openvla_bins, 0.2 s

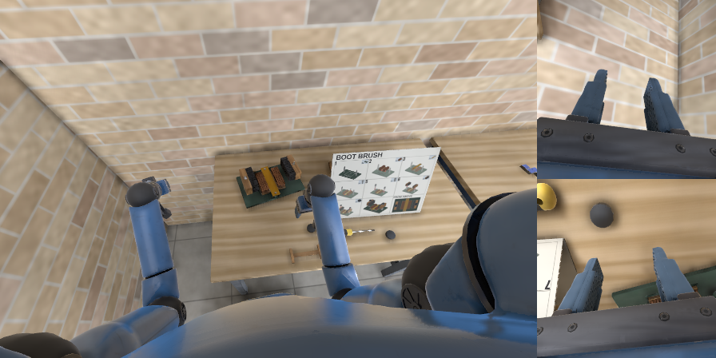R 145 128 830, -4 47 88, -98 16 -14, 60. L -415 33 819, -27 -6 96, -91 35 -23, 46. Base. Head -11 56. Camera 879, 0 -56 -83

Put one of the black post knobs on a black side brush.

147 147 134 115 134 127 164 128 128 128 128 128 128 124 128 128 128 128 128
